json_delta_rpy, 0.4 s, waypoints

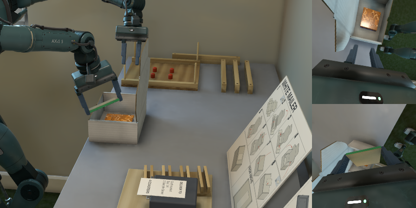R 486 -162 959, 24 20 -95, -85 -42 -31, 94. L 517 167 982, 0 -41 -91, -100 0 0, 36. Base. Camera 779 -1554 1575, -9 91 -40, 99 11 2

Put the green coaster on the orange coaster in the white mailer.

{"right": {"position": {"x": 5.7, "y": 102.4, "z": -34.7}, "rotation": {"roll": 12.6, "pitch": 17.5, "yaw": -13.5}, "grip": 0.83}, "left": {"position": {"x": 0.3, "y": 0.2, "z": 0.2}}, "base": {"forward": 0.2, "left": -0.1, "turn_left": 0.0}}
